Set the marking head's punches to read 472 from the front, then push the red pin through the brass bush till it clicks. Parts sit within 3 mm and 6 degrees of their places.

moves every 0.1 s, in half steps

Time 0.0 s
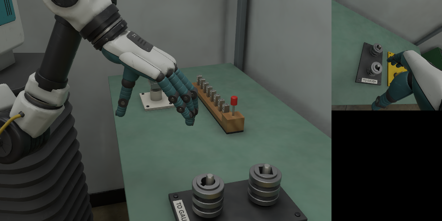C527 R494560367500600500599500487096t515488623i521606624m504606625r487607622l472604602e426575381

R498496502
Rm500498500
Ri498500500m500481499r500489501l500498501
Ri496500500m500456485r500458494l502476507
Ri495500500m502445462r502437467l506446496
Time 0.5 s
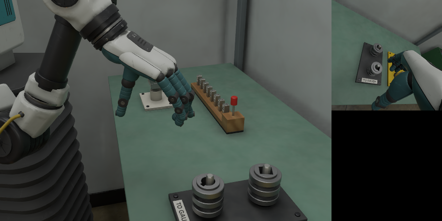C527 R494560367500600500599500487086t515488623i518605624m504572617r487577620l473589608e426575381

Rm502459456r503449447l507439468
Ri498500500m502482469r502477457l505461455
Rl501489465
Rm500499494r500500496l500500486
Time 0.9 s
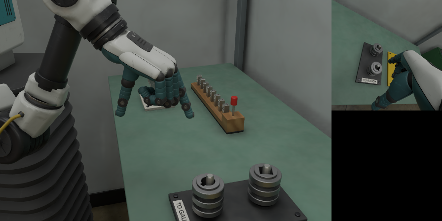C527 R494560367500600500599500487072t515488623i516605624m506543579r490540571l478538564e426575381

Rm500500495r500500498l500502495
Rr500500498l500501497 B499501503
Rr500500498 B496502511
Rr500500498 B491504523
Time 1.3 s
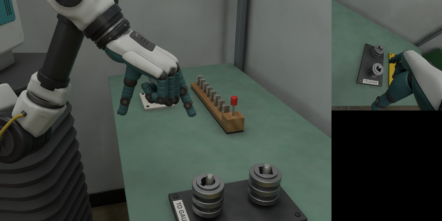C527 R496560370500600500599500489072t515488623i515605624m506544574r490540569l478539561e426575382

Rr500500498l501500499 B486506535
B482508545
B478509555
Rr500501499 B475510564
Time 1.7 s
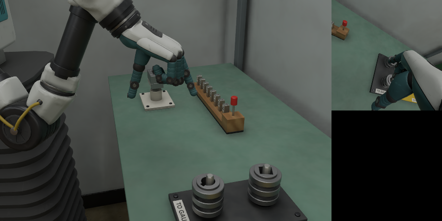C527 R498560391500600500600500503072t515488623i515605624m506544574r490540567l479539560e428575392

B472511571
B470512576
B468512580
B467512583
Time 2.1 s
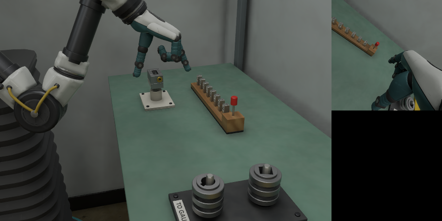C527 R497560424500600500597500525072t515488623i515605624m506544574r490540566l479539560e428575408

B468513582
B469513580
B469512577
B471511571
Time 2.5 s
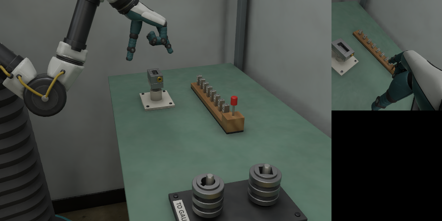C527 R487560457500600500589500546072t515488623i515605624m506544574r490540566l479539560e424575427

B475510564
B478509556
B482508548
R498498502 B486506537
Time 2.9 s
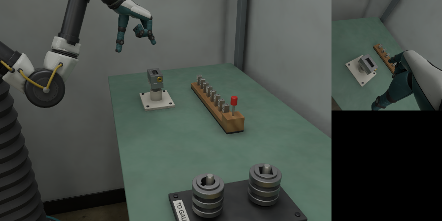C527 R477560477500600500580500559072t515488623i515605624m506544574r490540566l479539560e419575439

B490504525
B495502513
hold
hold
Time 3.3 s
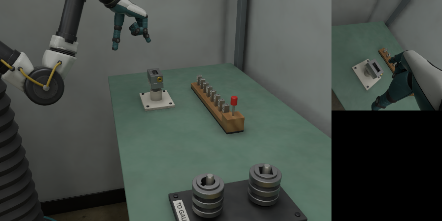C527 R474560482500600500578500562072t515488623i515605624m506544574r490540566l479539560e417575442

hold
hold
hold
hold
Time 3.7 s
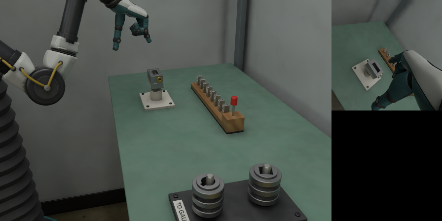C527 R474560482500600500578500562072t515488623i515605624m506544574r490540566l479539560e417575442

hold
hold
R500498500
R512500496500506498500
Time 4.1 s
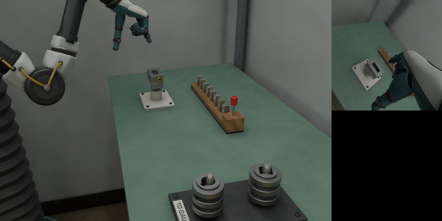C527 R475560482500600500578500562072t515488623i515605624m506544574r490540566l479539560e417575442

R537508489501514496500
R558512481503520495500
R554512480503518495500
R529506488
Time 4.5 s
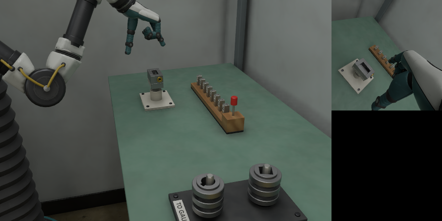C527 R485563478502600502585497553072t515488623i515606624m506544574r490540566l479539560e420574437

R506500497502504498500
hold
hold
hold
hold
